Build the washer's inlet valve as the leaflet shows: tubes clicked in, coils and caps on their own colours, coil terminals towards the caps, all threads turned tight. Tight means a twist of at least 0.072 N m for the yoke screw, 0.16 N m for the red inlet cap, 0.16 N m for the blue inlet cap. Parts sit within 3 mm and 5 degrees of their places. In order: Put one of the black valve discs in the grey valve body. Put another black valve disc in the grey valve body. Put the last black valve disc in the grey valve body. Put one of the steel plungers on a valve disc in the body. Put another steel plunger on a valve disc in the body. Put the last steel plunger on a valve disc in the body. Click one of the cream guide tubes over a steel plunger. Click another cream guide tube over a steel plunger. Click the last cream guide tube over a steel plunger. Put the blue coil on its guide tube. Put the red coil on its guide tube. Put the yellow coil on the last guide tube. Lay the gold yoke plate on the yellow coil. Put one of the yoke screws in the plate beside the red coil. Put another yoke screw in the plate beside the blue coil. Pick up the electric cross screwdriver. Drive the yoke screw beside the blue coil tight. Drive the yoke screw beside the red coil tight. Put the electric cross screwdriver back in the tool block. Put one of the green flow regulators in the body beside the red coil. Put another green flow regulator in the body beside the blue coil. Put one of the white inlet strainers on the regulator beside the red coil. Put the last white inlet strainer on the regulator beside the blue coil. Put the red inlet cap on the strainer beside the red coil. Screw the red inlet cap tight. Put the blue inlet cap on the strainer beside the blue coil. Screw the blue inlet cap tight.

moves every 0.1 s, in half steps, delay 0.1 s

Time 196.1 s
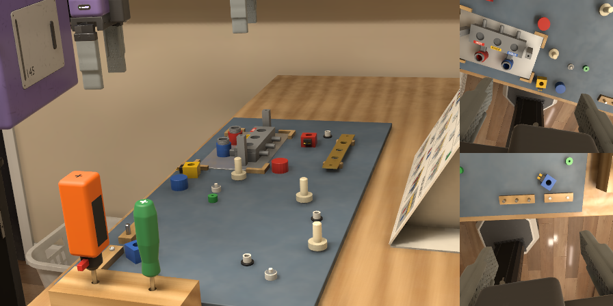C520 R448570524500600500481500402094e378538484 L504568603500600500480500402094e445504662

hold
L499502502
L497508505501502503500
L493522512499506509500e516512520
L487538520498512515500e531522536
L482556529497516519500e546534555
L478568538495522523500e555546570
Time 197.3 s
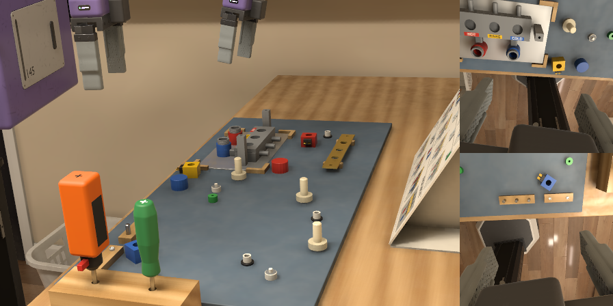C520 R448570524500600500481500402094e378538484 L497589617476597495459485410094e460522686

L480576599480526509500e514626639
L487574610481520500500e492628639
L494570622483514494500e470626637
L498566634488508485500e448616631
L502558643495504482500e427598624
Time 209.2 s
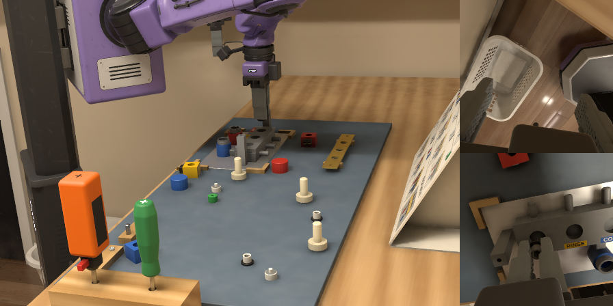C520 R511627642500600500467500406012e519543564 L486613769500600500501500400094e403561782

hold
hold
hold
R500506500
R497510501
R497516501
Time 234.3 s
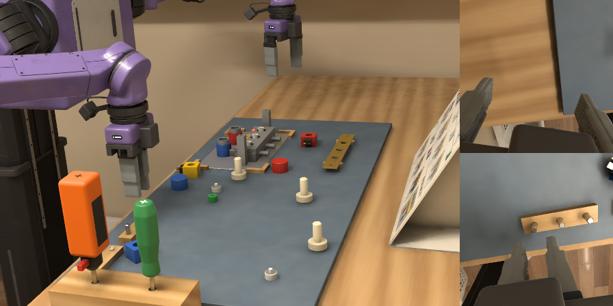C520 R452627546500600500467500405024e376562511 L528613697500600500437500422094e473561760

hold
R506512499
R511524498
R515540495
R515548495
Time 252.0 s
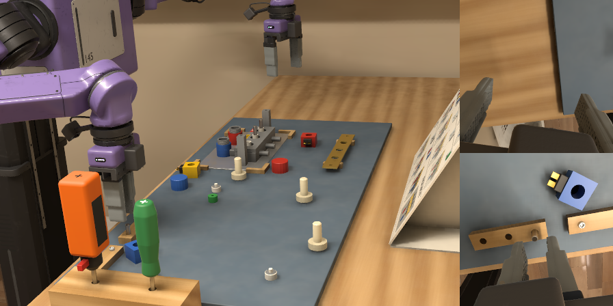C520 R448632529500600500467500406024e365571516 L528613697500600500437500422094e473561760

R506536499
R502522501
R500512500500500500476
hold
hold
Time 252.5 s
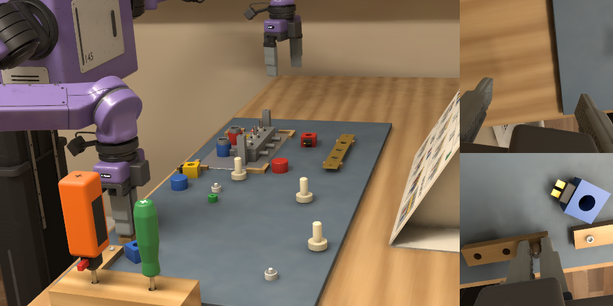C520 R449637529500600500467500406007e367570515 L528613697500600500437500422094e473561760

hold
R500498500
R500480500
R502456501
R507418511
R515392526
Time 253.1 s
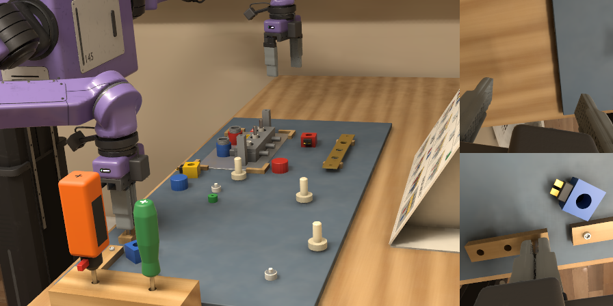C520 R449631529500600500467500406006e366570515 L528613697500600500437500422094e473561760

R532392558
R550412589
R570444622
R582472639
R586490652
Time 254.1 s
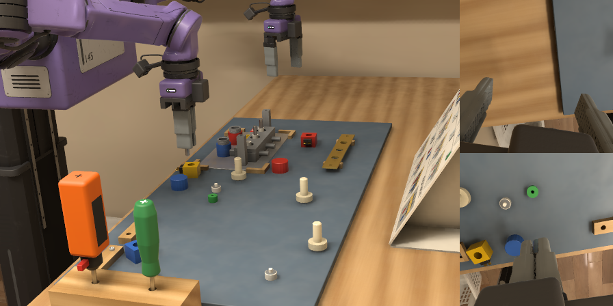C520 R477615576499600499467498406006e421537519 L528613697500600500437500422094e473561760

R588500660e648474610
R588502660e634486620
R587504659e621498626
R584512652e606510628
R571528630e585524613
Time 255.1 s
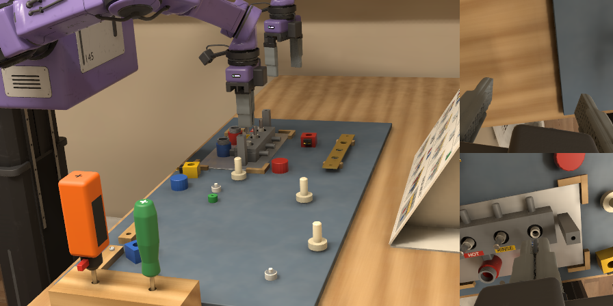C520 R502624620499600500467499406006e458539555 L528613697500600500437500422094e473561760

hold
hold
hold
R500506500
R500510500
R500518500
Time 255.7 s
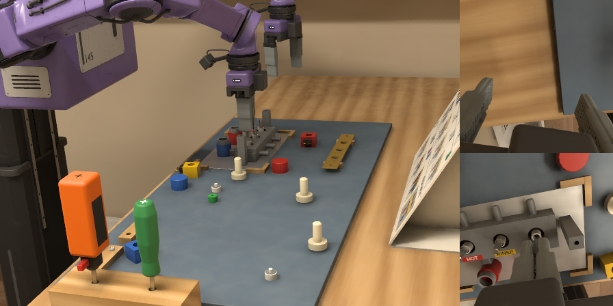C520 R502625620500600500467500406006e458540555 L528613697500600500437500422094e473561760

R500520500
R500522500e504516498
R500520500
R500514500
R500506500501500498500
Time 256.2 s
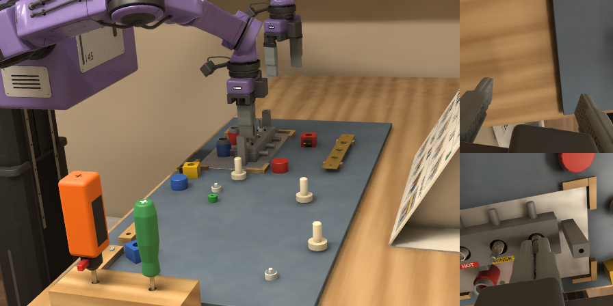C520 R502629620500600500467500406006e459542555 L528613697500600500437500422094e473561760

hold
hold
hold
R500500500500500500512
hold
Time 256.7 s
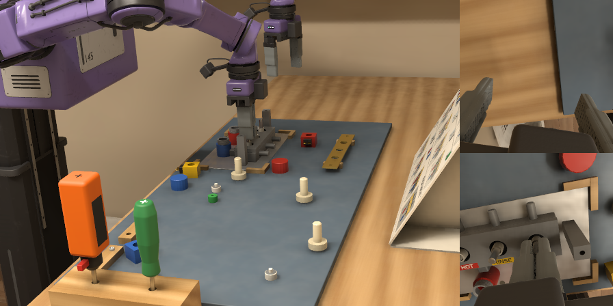C520 R502629620500600500467500406018e459542555 L528613697500600500437500422094e473561760

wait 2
R500498500
R500482500
R500462496
R504438486e485470486
R510426469500500500522e478468474
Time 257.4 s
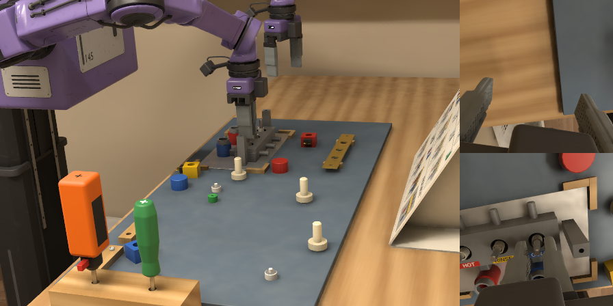C520 R502626620500600500467500406018e458540554 L528613697500600500437500422094e473561760

R523434434e471478456
R535450399e466490441
R548472367e463504432
R555486350e462516429
R557496342e463524434
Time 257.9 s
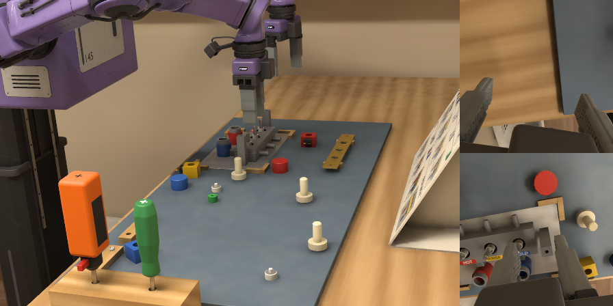C520 R508615603500600501467501406040e451538543 L528613697500600500437500422094e473561760

R556500339e466528441
R556504339e472530451
R554510343e479530463
R547524362e487534473
R538538387e495536482
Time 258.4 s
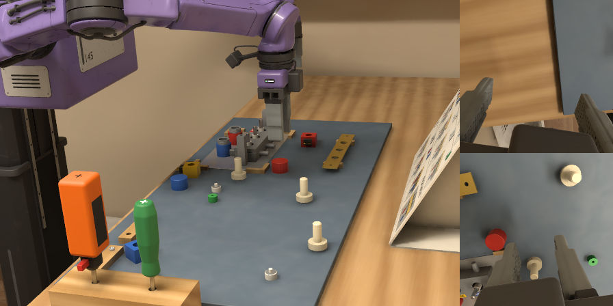C520 R519616572500600501467501405040e446544533 L528613697500600500437500422094e473561760

R524542428
R514540459
R507528485
hold
hold
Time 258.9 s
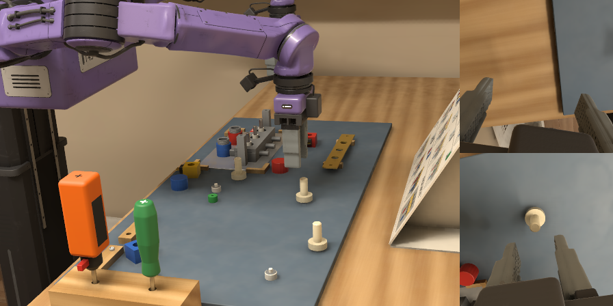C520 R523623559500600501467501406040e446548532 L528613697500600500437500422094e473561760

hold
hold
R506510499
R509522496
R515538495
R515548495
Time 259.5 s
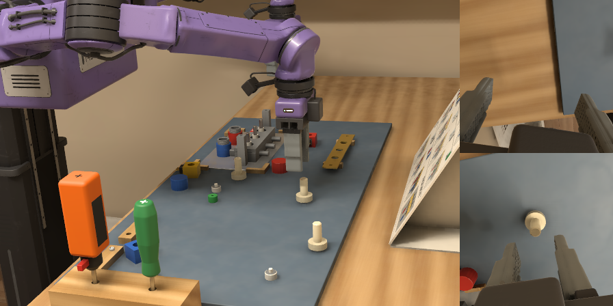C520 R524625559500600500467500406040e447550533 L528613697500600500437500422094e473561760

R512554496
R505556496e510532506
R501548498e503528502
R500538500e503522502
R500522500e502512501
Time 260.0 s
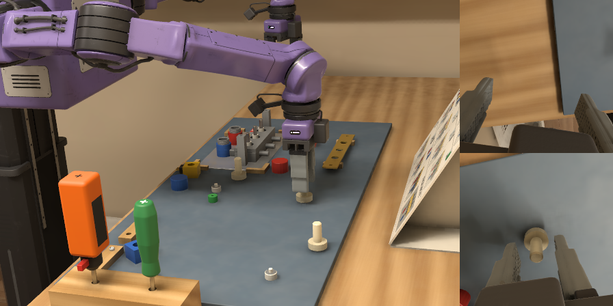C520 R526635558500600500467500406040e449555535 L528613697500600500437500422094e473561760

R500510500500500500460e502506501
Re500502500
hold
hold
R500496500
R500482500
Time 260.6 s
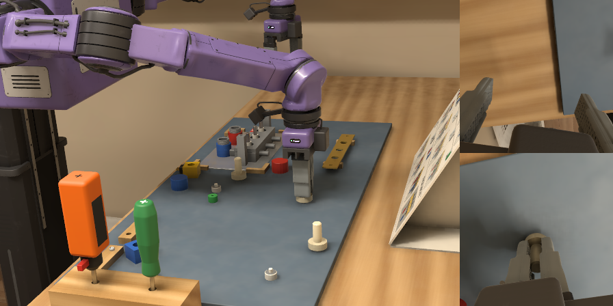C520 R526637558500600500467500406013e449556535 L528613697500600500437500422094e473561760

R499462502
R498426511
R494398525e490452496
R489390555
R481404583
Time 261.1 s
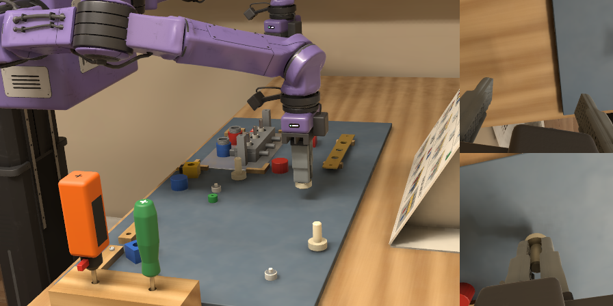C520 R526628560500600500467501406013e448551534 L528613697500600500437500422094e473561760

R477434615
R472462638e523462543
R469484653e531474553
R468494659e535482560
R467498661e539484570
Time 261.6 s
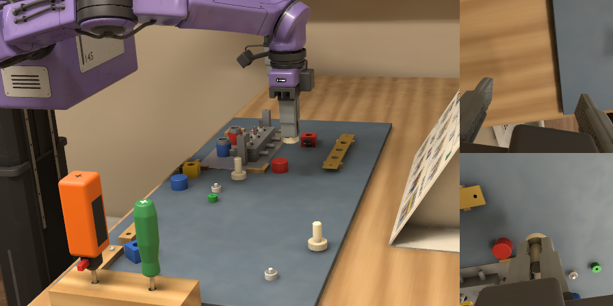C520 R521615585500600500467500406013e452541542 L528613697500600500437500422094e473561760

R467500661e539488577
R465500660e538488586
R467500661e536490593
R466500658e534494600
R468502655e529498604
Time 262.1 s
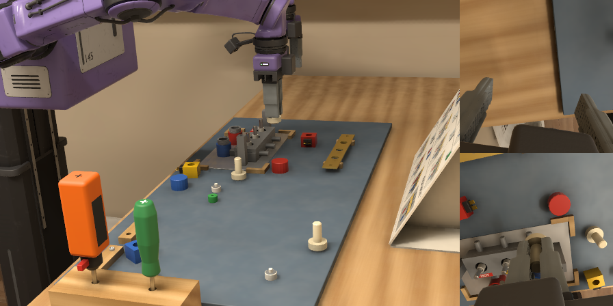C520 R515615617500600500467500406013e460539559 L528613697500600500437500422094e473561760

R470510637e525506596
R475518614
R483526579
R490526546
R494520520
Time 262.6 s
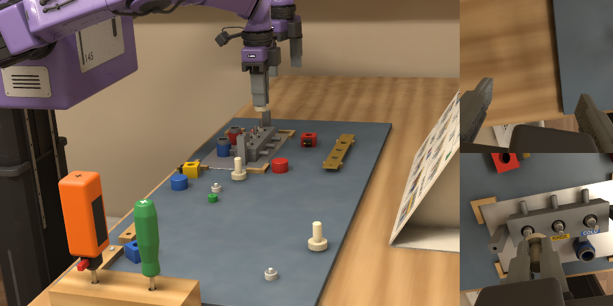C520 R510618641500600500467500406013e464540575 L528613697500600500437500422094e473561760

hold
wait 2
R500500500
hold
R500504500
R501510498
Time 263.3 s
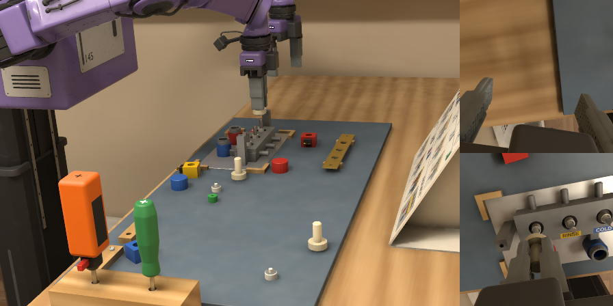C520 R510620642500600500467500406013e464541576 L528613697500600500437500422094e473561760

R501518498
R501524498
R500530500
R500536500e505520503
R499538502e505522503
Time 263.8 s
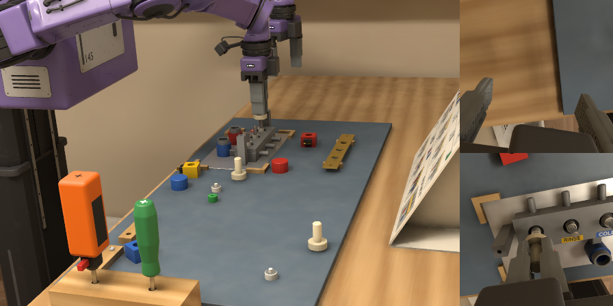C520 R510624642500600500467500406013e465543576 L528613697500600500437500422094e473561760

R498534499e506524502
R498526499
hold
hold
hold
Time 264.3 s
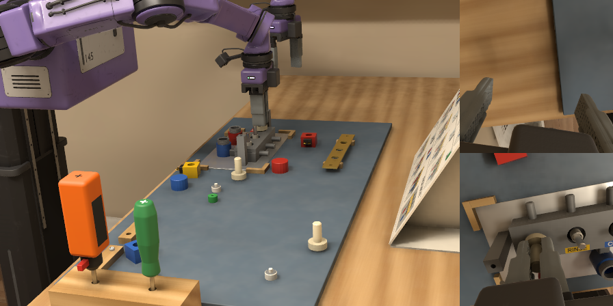C520 R510629642500600500467500406013e465546576 L528613697500600500437500422094e473561760

hold
R500506500
R500514500
R500520500
R500522500
R500518500
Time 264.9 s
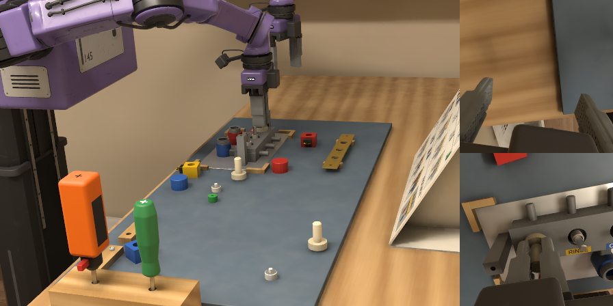C520 R510630642500600500467501406013e465547577 L528613697500600500437500422094e473561760

R498508499
R498502499
R498496499
hold
hold
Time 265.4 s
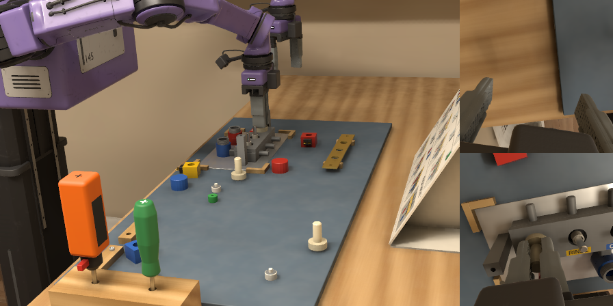C520 R510630642500600500467500406013e465546577 L528613697500600500437500422094e473561760

hold
R498496499500500500513
hold
hold
hold
R502496501
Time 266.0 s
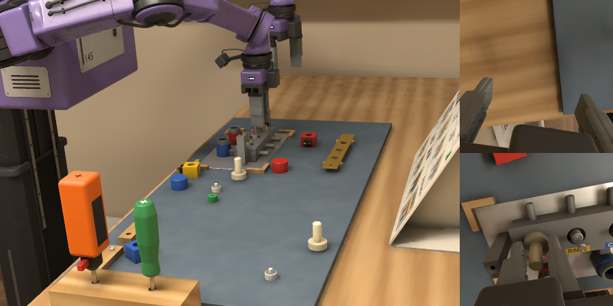C520 R510629642500600500467500406026e465546577 L528613697500600500437500422094e473561760

R500480500
R498460499e496480495
R495438485e491468477
R488426466500500500514e485456460
R478432427e476452426
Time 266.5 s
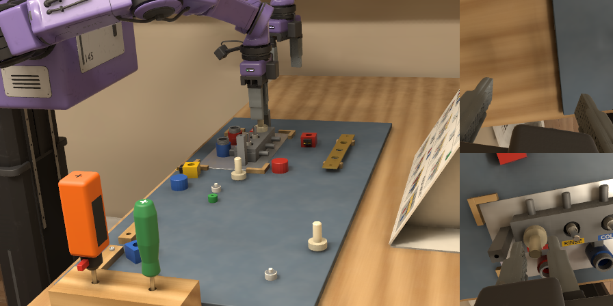C520 R509622641500600500467500406040e464541574 L528613697500600500437500422094e473561760

R467448392e465454395
R457472359499500502500e451464367
R449486340e440476358
R446500334e429486358
R446508334e420498364
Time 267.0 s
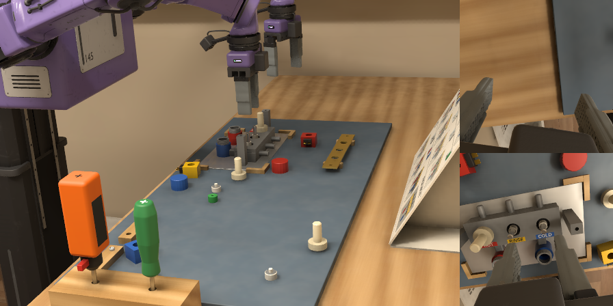C520 R502615618501600500467501406040e457535556 L528613697500600500437500422094e473561760

R453524354e424510384
R458538379e437520408
R473544419
R485544453
R494530480
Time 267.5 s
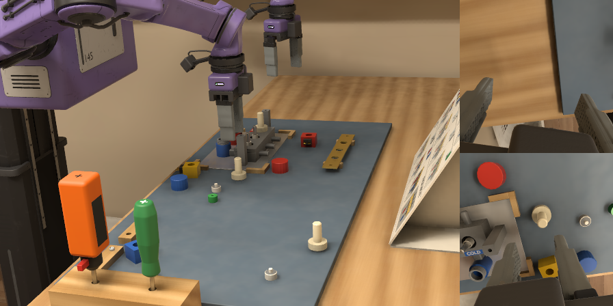C520 R494621593500600500467500405040e443537533 L528613697500600500437500422094e473561760

R497516493
hold
hold
hold
hold
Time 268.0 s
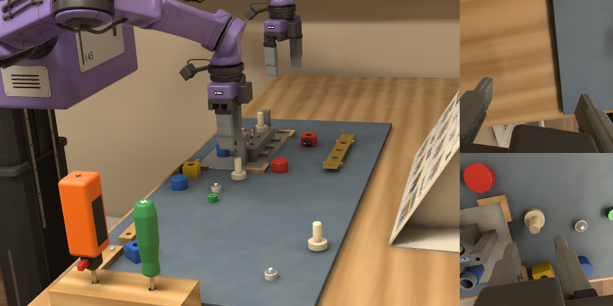C520 R493623592500600500467500406040e443538532 L528613697500600500437500422094e473561760

R506512499
R512524496
R516540494
R516550494e513532501
R510554495
R506556499
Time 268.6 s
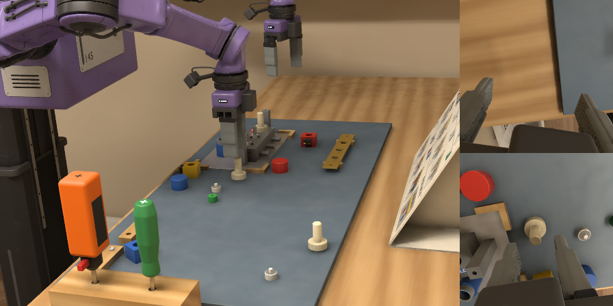C520 R496629591500600500467500406040e445542533 L528613697500600500437500422094e473561760

R501546498
R500536500
R500522500
hold
hold
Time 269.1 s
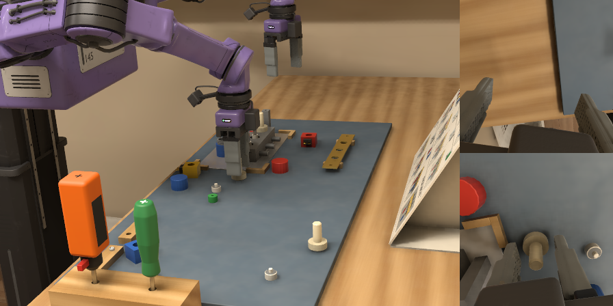C520 R496637591500600500467500406040e447546534 L528613697500600500437500422094e473561760

hold
R498500499500498500460
hold
hold
hold
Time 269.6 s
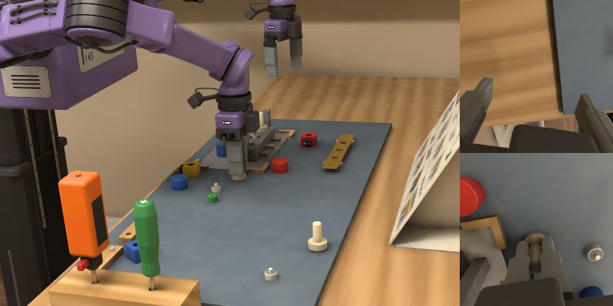C520 R496637591500600500468500405013e447546534 L528613697500600500437500422094e473561760

R500496500
R500484500
R502464501e492486495
R502432508e488470497
R503404521e490456505
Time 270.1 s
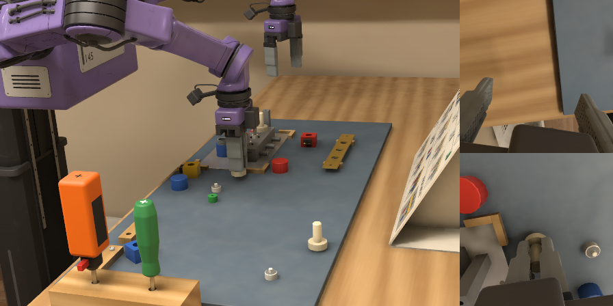C520 R496633591500600500468500405013e446544533 L528613697500600500437500422094e473561760

R510394544e501446524
R515404571500500500500e519448548
R523432602e541462573
R530458625e558478596
R533482639e564494609
